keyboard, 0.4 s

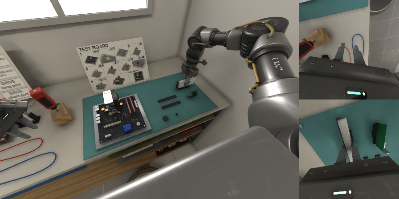R 252 502 583, 0 100 0, 38 0 -93, 16. L -443 382 163, 1 100 0, -2 0 -100, 27. Base. Head -20 51. Camera 570, 0 77 63, 100 0 0

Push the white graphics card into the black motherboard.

R> a1 r29 s1 x6
